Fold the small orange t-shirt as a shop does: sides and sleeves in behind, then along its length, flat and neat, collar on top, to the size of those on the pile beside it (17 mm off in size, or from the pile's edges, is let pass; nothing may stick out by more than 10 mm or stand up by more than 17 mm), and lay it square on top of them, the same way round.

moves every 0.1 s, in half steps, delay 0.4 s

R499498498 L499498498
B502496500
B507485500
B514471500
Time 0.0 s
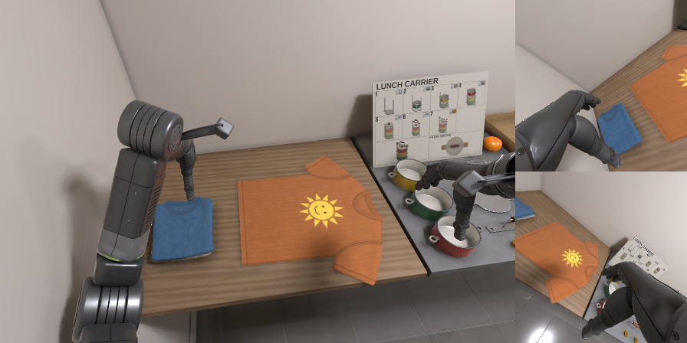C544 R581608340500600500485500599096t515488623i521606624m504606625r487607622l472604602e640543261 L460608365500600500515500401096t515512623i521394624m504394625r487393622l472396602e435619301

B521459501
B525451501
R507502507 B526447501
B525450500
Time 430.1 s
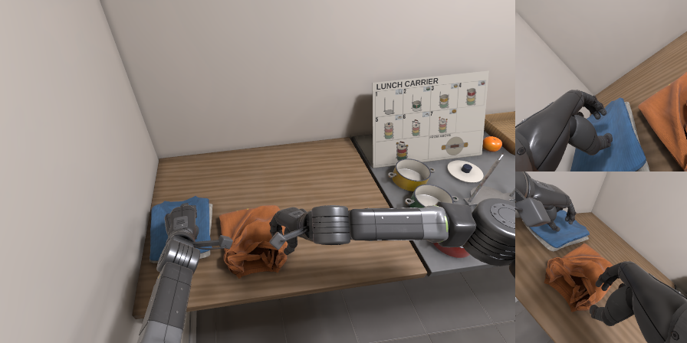C544 R510662358486599498459496591035t515521625i524572625m506572626r490540566l478539560e607617331 L448668378490589544520545413035t515478624i524428625m506428625r490460566l478461560e464618258

L508518528
L508516521
L506508510
hold
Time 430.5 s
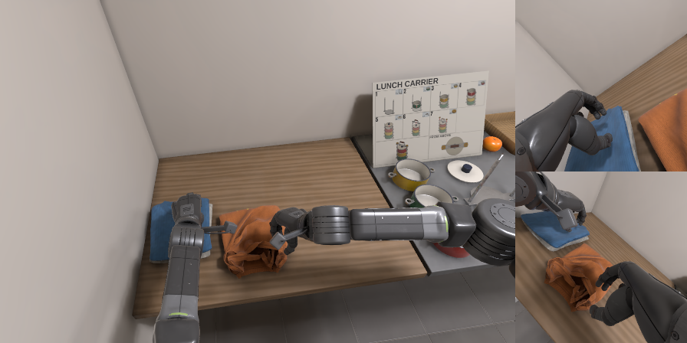C544 R510662357486599498459496591035t515521625i524572625m506572626r490540566l478539560e607617331 L450670388490589545520546413035t515478624i524428625m506428625r490460566l478461560e473619270

L505500497
hold
Lt500502501
hold
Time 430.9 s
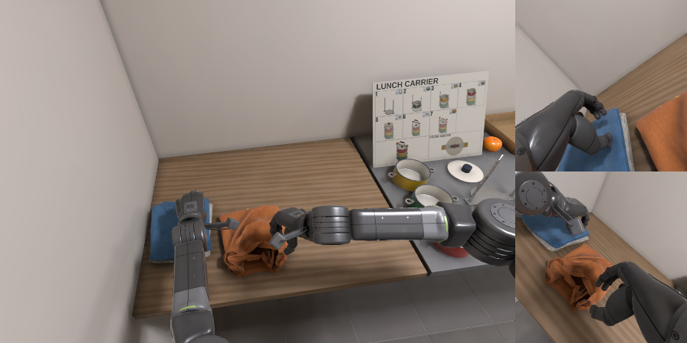C544 R510662357486599498459496591035t515521625i524572625m506572626r490540566l478539560e607617331 L451672392490589545520546413034t515477624i524428625m506428625r490460566l478461560e479625275

hold
Lt500503501
hold
Lt500503500
hold
hold
L502498496t500503500
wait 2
L505498497
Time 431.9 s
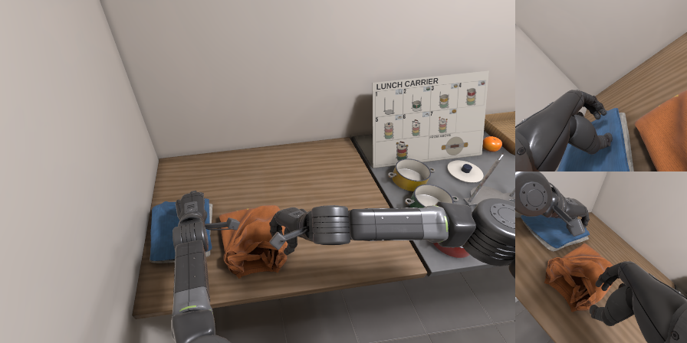C544 R510662357486599498459496591035t515521625i524572625m506572626r490540566l478539560e607617331 L451673392490589545520546413035t515478624i524428625m506428625r490460566l478461560e479625275

hold
Lt500503501
hold
Lt500504501
hold
L507498496
L509498495
L510498494t500504500
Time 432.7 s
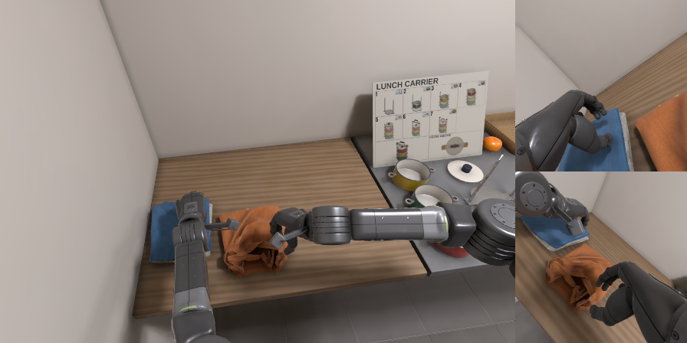C544 R510662357486599498459496591035t515521625i524572625m506572626r490540566l478539560e607617331 L451673392490589545520546413035t515478625i524428625m506428625r490460566l478461560e479625276

L510498494
L511498495
L510498494
L513498494
L510498494
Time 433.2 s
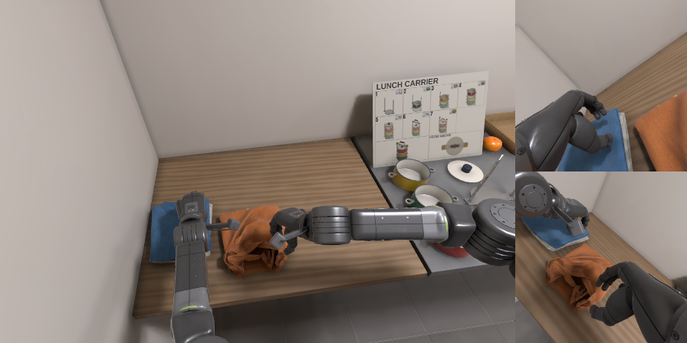C544 R510662357486599498459496591035t515521625i524572625m506572626r490540566l478539560e607617331 L451673392490589545520546413035t515478625i524428625m506428625r490460566l478461560e478624275

L510498496
L509498495
hold
L505498497t501503500
